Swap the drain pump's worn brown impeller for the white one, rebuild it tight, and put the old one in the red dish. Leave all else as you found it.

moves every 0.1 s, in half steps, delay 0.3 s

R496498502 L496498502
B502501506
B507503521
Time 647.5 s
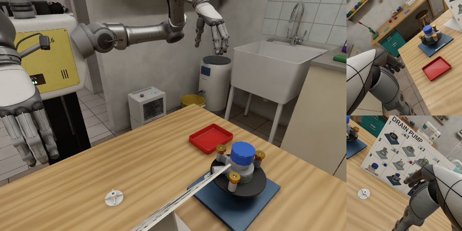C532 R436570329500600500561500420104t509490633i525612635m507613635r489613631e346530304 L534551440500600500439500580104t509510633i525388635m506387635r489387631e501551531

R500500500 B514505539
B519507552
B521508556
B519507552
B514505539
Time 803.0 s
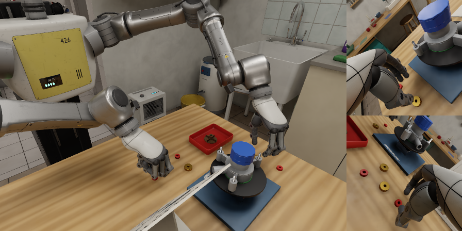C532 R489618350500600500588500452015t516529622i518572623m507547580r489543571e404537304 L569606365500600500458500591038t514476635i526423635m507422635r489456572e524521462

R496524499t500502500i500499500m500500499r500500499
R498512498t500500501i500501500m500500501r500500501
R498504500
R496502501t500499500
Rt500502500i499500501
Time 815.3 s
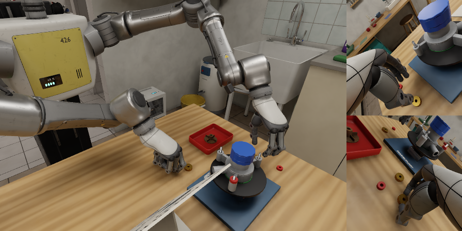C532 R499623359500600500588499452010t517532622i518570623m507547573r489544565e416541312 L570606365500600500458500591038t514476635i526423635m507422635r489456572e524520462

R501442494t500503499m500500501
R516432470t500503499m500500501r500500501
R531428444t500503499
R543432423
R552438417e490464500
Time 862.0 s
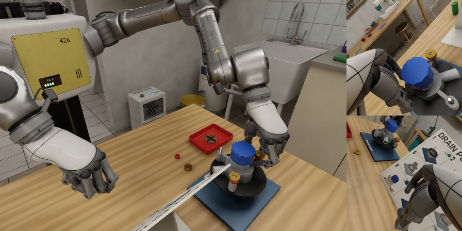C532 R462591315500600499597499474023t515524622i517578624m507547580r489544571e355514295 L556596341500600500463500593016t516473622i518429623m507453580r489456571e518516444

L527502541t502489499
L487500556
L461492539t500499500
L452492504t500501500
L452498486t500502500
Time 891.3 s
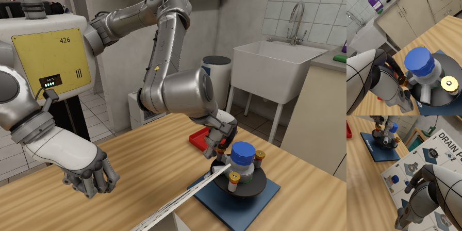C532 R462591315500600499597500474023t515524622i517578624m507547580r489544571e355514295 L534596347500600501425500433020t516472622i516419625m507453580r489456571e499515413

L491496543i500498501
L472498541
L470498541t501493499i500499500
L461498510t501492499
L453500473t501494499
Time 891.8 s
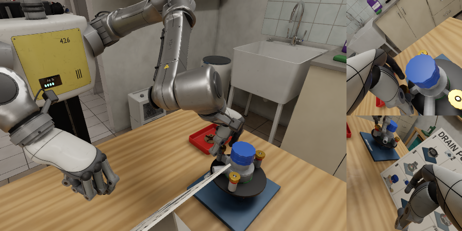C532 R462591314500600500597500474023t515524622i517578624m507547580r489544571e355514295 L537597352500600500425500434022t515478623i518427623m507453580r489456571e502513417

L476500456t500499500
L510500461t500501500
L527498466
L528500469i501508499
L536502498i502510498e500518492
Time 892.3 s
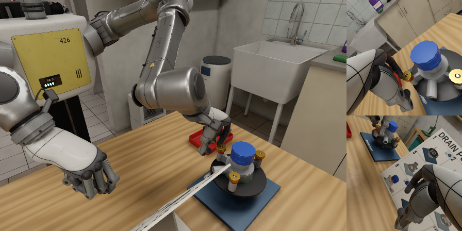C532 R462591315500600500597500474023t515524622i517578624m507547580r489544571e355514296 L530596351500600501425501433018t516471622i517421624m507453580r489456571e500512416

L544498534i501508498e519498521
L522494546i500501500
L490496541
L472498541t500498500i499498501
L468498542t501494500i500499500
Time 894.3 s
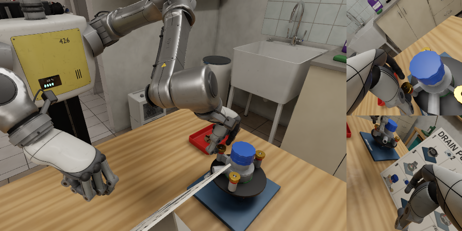C532 R461591314500600500597500474023t515524622i517578624m507547580r489544571e355514295 L536597354500600500425501434022t515478623i518427623m507453580r489456571e502512419

L510500461
L527498466i500502500
L530500469t500501500i501508498e483532469
L538500498i502510498e500518492
L544498532i501508498e521502522
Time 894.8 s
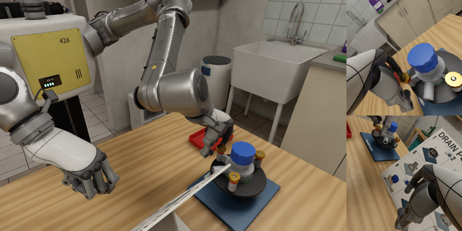C532 R462591315500600499597500474023t515524622i517578624m507547580r489544571e355514295 L532596349500600501426501433020t516471622i516418625m507453580r489456571e500513415

L522496546i500501500e524486534
L491496543
L472498541i499498501
L470498543
L476498520t501492499i500499500
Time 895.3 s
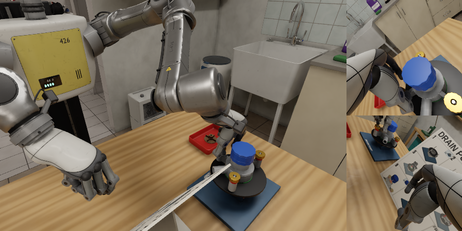C532 R462591315500600500597500474023t515524622i517578624m507547580r489544571e355514295 L539597351500600500425500434020t515476622i518428623m507453580r489456571e501515416

L479498490t501493500
L484500481t500499500
hold
hold
Lt500501500
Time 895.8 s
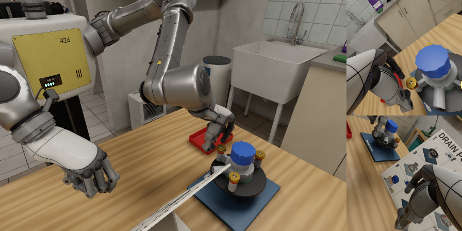C532 R462591315500600499597500474023t515524622i517578624m507547580r489544571e355514296 L533597355500600500425500434015t516470622i518426623m507453580r489456571e502510419

Lt500501500
hold
L491500498
L476500491
L480500484
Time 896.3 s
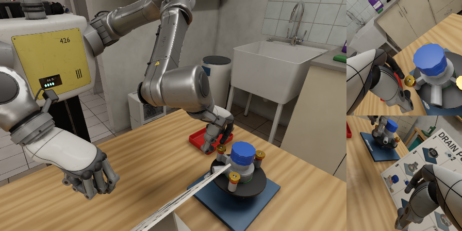C532 R462591315500600499597500474023t515524622i517578624m507547580r489544571e355514295 L532597354500600501425500434016t516472622i518426623m507453580r489456571e502511418

L508498478
L527500472
L529500463i501505499
L532502479i501509498
L545498517i501510498e510506510
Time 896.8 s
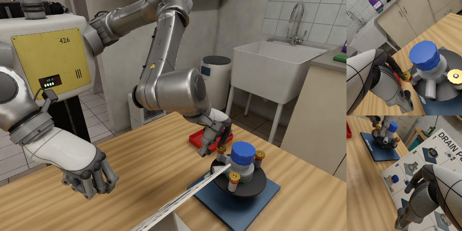C532 R462591315500600499597499474023t515524622i517578624m507547580r489544571e355514295 L531597350500600501425501433020t516472622i516420625m507453580r489456571e500512415

L536496543i501504499
L504494546i500499500
L477496538
L471498545
L467498530t501492499
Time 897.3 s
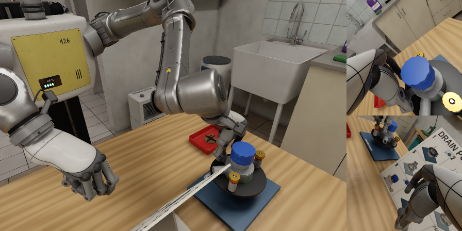C532 R462591315500600500597500474023t515524622i517578624m507547580r489544571e355514295 L540597350500600500425500434018t515475622i518428623m507453580r489456571e501515415

L453500490t502492499
L461500461t501497500
L495500458t500501500
L523500466
L529498465e482534463
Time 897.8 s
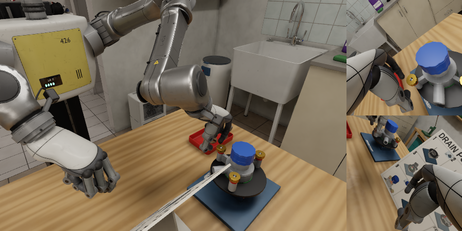C532 R462591315500600499597500474023t515524622i517578624m507547580r489544571e355514296 L530597354500600500425500434015t516471622i518426623m507453580r489456571e502510419

L524500477i501509498e486524474
L520498506i501510498e504506501
L512498528i501507499
L499496533i500501500
L491498524i500498500
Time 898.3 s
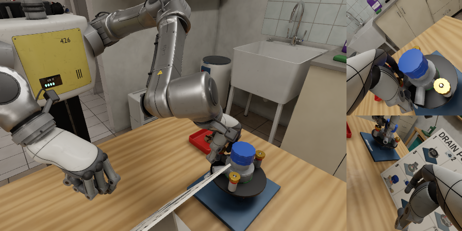C532 R462591315500600500597500474023t515524622i517578624m507547580r489544571e355514296 L535598346499600501425500434017t516472622i517426623m507453580r489456571e498516411

L492498512
hold
hold
hold
hold
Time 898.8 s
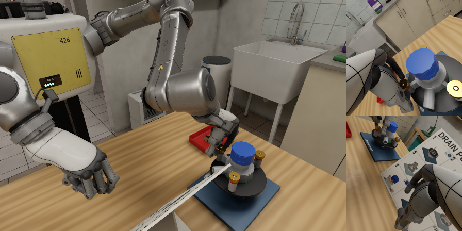C532 R462591315500600499597500474023t515524622i517578624m507547580r489544571e355514295 L535597351500600500425500434017t516473622i518427623m507453580r489456571e501513416

L499498504500496500500
L499498504500470500500
L499498504500444500500
L498500502500432500500
L498500502500434500500t500499500
L499500504500458500500t501495500i500504501
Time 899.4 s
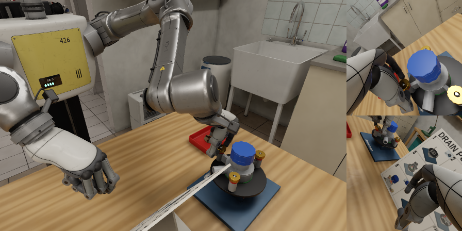C532 R462591315500600499597500474023t515524622i517578624m507547580r489544571e355514295 L535597351500600500435500424017t516473622i518427623m507453580r489456571e500515414

L499498504500484500500
Lt501495500i500504500
Lt500499500
L499498504t500494498i501507497m500500499r500500499
Lt501487496i503514494m500500496r500500497
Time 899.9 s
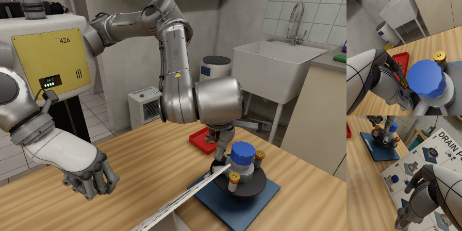C532 R462591315500600499597500474023t515524622i517578624m507547580r489544571e355514295 L535597351500600500468500405012t517469622i518429624m507453580r489456571e496524407

Lt502481493i504519491
L499496504500506500500t501482494m500500497r500500497
L501496504500538500500t502481494i503518492m500500497r500500497e505472515
L501496504500574500500t502482494m500500497r500500497
L501496504498592500500t502482494m500500497r500500497
L501496504498596500500t502482493m500500497r500499497
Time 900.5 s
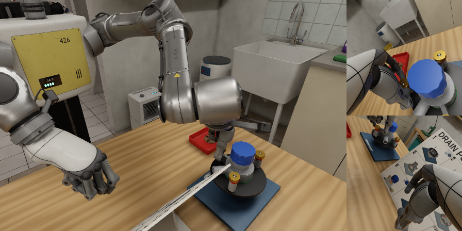C532 R462591315500600500597500474023t515524622i517578624m507547580r489544571e355514295 L535597351500600501466500406008t517467622i520432623m507453576r489456568e496524407

L501496504498596500500t502482493m500500497r500499497
L500496502498590500500t502481493m500500497r500499497e535468566
L498496502498558500500t502481493m500499497r500499498
L498496502498524500500t502481493r500499498
hold
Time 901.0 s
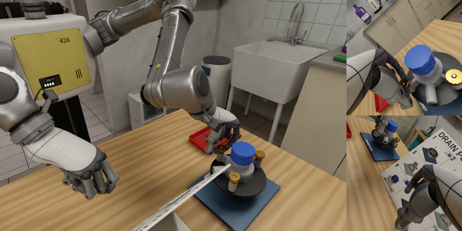C532 R462591315500600500597500474023t515524622i517578624m507547580r489544571e355514295 L535597351500600501410501456008t517467622i521432624m507453571r489456563e504510421

hold
L500496502498460500500t502486495i500515493r500499500
L500496502500422500500t501495499i500505498r500499500
L500498500500404500500t500500499i500499500r500500501e458544421
L498498500500404500500t500500499r500501500
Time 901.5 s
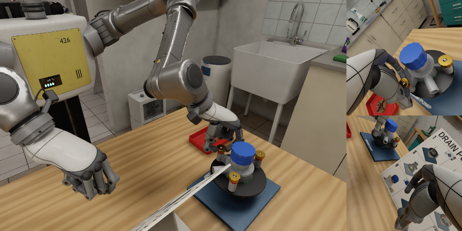C532 R462591315500600500597500474023t515524622i517578624m507547580r489544571e355514295 L535597351500600500402500481009t517466622i521431624m507452568r489454560e507507428

L498498502502402500500i500499500
L499500504502410502500t500498500i498503499m500501512r500502510
L497500505502444500500t501491498i499511495m500501509r500502508
Lt501483495i501518492m500500504r500500504
Lt502481494i503519491m500500497r500500497
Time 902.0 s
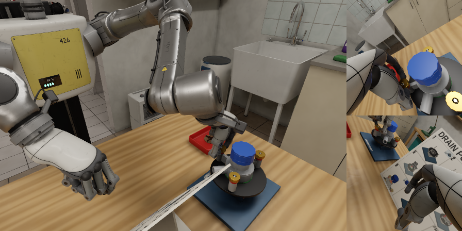C532 R462591315500600499597500474023t515524622i517578624m507547580r489544571e355514295 L535597351500600500445500417012t517468621i521430624m507452568r489454561e498517411

L497498505500510500500t501482494r500500497
L497498505500540500500t501481494m500500497r500500497
L497498507500570500500t501482494m500500497r500499497e522452538
L497498507500590500500t501482494m500500497
L497498505500596500500t501482494m500500497r500499497
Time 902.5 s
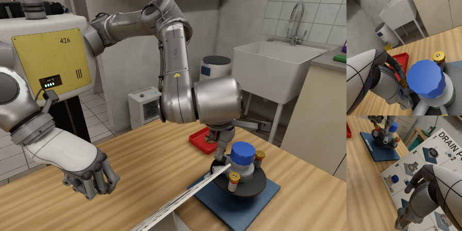C532 R462591315500600500597500474023t515524622i517578624m507547580r489544571e355514295 L535597351500600500465500406008t517467622i521432623m507453574r489456565e496523407

L499498506500598502500t501482494m500500497
L499498506498592502500t501482494m500499498r500499498e535466568
L497498507498560500500t501482494m500499498r499499499
Lt501482494
Lt501482494m500499499r500499500
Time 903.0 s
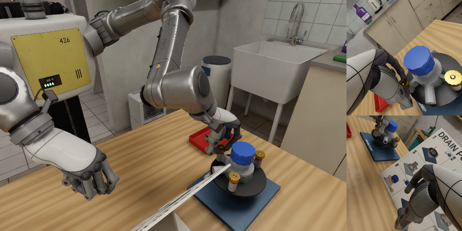C532 R462591315500600500597500474023t515524622i517578624m507547580r489544571e355514295 L535597351500600501411501455008t517467622i521432623m507453570r489455561e503510421

Lt501482494
L499498504500496500500t501486496i500515494
L499498504500462500500t500495499i499505498
L499498504498426500500t500501500i501500500m500501500r499501500
L498500502500408500500i501499500
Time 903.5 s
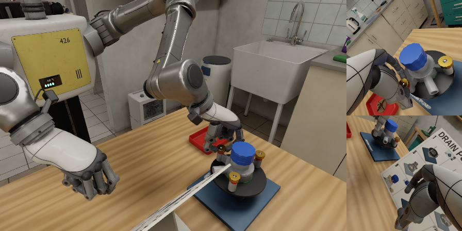C532 R462591315500600500597500474023t515524622i517578624m507547580r489544571e355514295 L535597351500600501402501480009t517467622i521432623m507451567r489453560e506506427

L499500504502406500500e459556423
L498498502500404500500t500500499i500499500
L498498502500410500500t500497500i497503499m500501513r501503511
L499500504502444500500t501489497i498511495m500501510r501502509
L499500504502482500500t501483495i500517492m500500504r501500504
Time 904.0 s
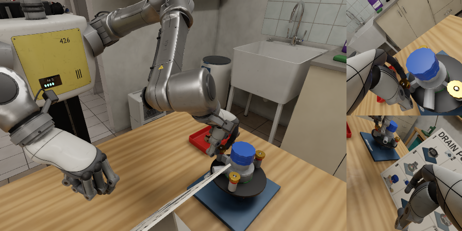C532 R462591315500600499597500474023t515524622i517578624m507547580r489544571e355514295 L535597351500600500431500427012t516469622i521430624m507452567r488454560e500514414

Lt502481493i503519491m500500497r500500497
L499498504500510500500t501481494r500500497
L499498504500540500500t501481494m500500497r500500497
L499496504500570500500t501481494m500500497r500499497e522454536
L499496504500588500500t501482494m500500497
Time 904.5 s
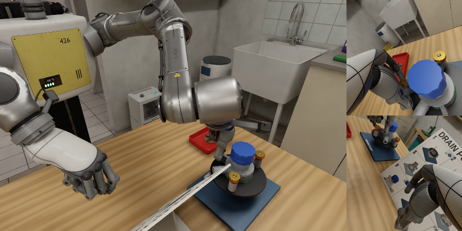C532 R462591315500600499597500474023t515524622i517578624m507547580r489544571e355514296 L535597351500600500467500406009t517467622i518432623m507453575r489456567e495523406

L499498504498594500500t501482493m500500497r500499497
L499498504498598500500t501482493e537456568
L499498504498592500500t500482494m500499498r500499498
L499498504498558500500t500482494r500499499
L497498507498522502500t500483494m500498499r500499499
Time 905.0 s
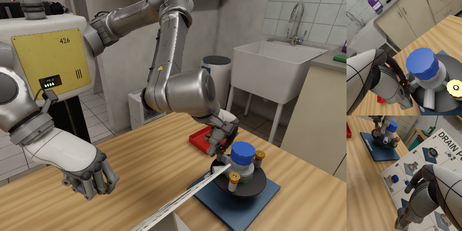C532 R462591315500600500597500474023t515524622i517578624m507547580r489544571e355514296 L535597351500600501420501441008t517467622i519432623m507453570r489455563e501512417

Lt500483494m500499499
Lt499483494
Lt500487496i502515494
Lt500496499i501505498
Lt500501500i499500500
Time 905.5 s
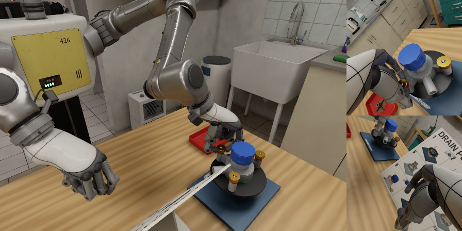C532 R462591314500600500597500474023t515524622i517578624m507547580r489544571e355514295 L535597350500600501402500480008t517466621i519432623m507451568r489454560e506507427

Li499500500
Lt500501500i500500499
Li500500499
L501498504t499502499i500498499
L501498504500500498500t499506500i499495500m500501504r500501503
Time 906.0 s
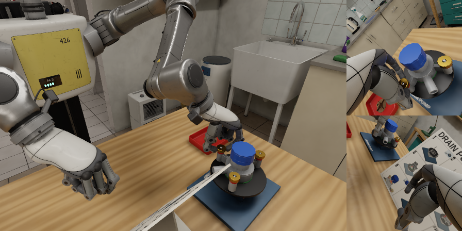C532 R462591315500600500597500474023t515524622i517578624m507547580r489544571e355514296 L535597351500600500402500480011t517468622i519429624m507452568r489454560e506507427

Lt499507500i499495500m500501506r500501506
L500498502500500500500t499504501m500500506r500501506
Li499500500m500500507r500501506
Lm500500506r500501505
Lm500501505r500501504
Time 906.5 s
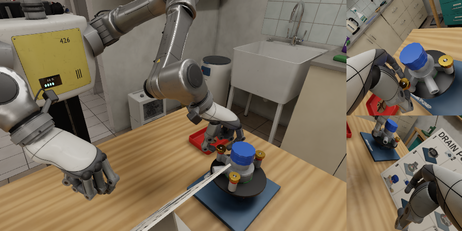C532 R462591315500600500597500474023t515524622i517578624m507547580r489544571e355514296 L535597351500600500402500480018t516473622i518425623m507453571r489455563e506507427

hold
L499494504
L498476502500502500500
L500456502500506500500
L500442502500514500500
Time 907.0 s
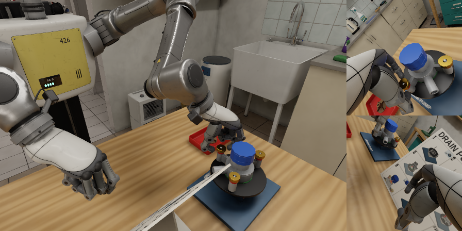C532 R462591315500600500597500474023t515524622i517578624m507547580r489544571e355514295 L535597351500600501402500480020t516475622i517425623m507453580r489456571e506507427

L501436504500522500500e498466527
L503434503498528500500t500496499i500503499
L509438502500532500500t500499500i500501500
L520452498500540500500t500497499i500503499
L531466493500548500500t500501501i500499501
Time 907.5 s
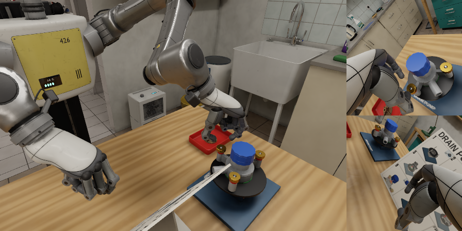C532 R462591315500600500597500474023t515524622i517578624m507547580r489544571e355514295 L535586351500600501401500490020t516475622i517425623m507453580r489456571e506500432

L543482493498556502500t500501500e525512542
L553490491498562502500
L559494489498564500500
L559496487498562500500
L555504490498562500500
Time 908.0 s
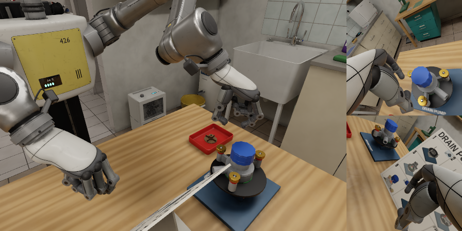C532 R462591315500600500597500474023t515524622i517578624m507547580r489544571e355514296 L541575349500600501404500529017t516473622i517426624m507453580r489456571e509497443

L547514492496564501500e524544509
L536544494496560501500
L524572497496552501500
L512578499498540500500
L504564501498528500500
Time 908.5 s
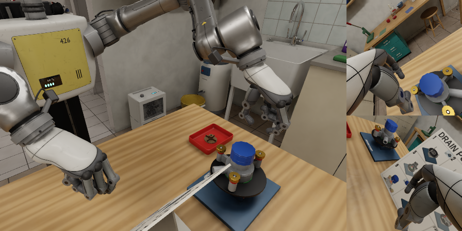C532 R462591315500600499597500474023t515524622i517578624m507547580r489544571e355514296 L555576346500600502435499576018t516473622i518425624m507453580r489456571e516506450

L498534502498514500500
L497510503
hold
hold
hold
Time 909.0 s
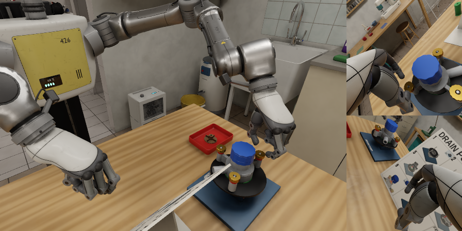C532 R462591315500600499597500474023t515524622i517578624m507547580r489544571e355514295 L559592345500600501463499593018t516473622i518425624m507453580r489456571e521519450

L498502502500490500500i500501500
L498506502500476498500t500499500e493488485
L498508502500460498500
L498512502500450500500
L498512502500448500500
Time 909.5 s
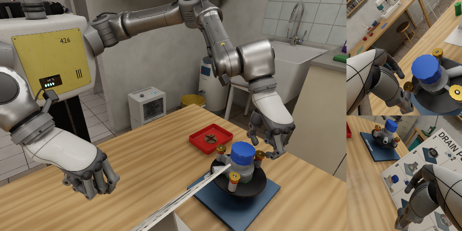C532 R462591315500600499597500474023t515524622i517578624m507547580r489544571e355514295 L559592345500600501461499592018t516473622i518425624m507453580r489456571e521519450

L500512502500454500500
L500512502500468498500e493504475
L498512502500482498500t500499500i500502500e494504481
L498506502500492500500t501496500i501505500
L498502502500496500500
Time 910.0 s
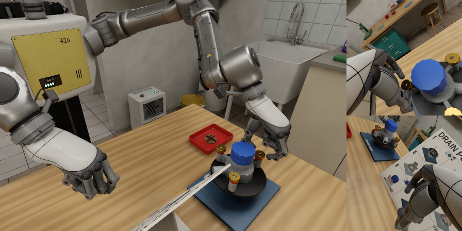C532 R462591315500600499597500474023t515524622i517578624m507547580r489544571e355514296 L559595345500600500428499569017t516473622i518426624m507453580r489456571e519516446

Lt501496500i501505500
Lt500501500i500505500
Lt500497499i500504498
Lt501489497i502511495m500500497r500500498
Lt501482494i503516491r500500497
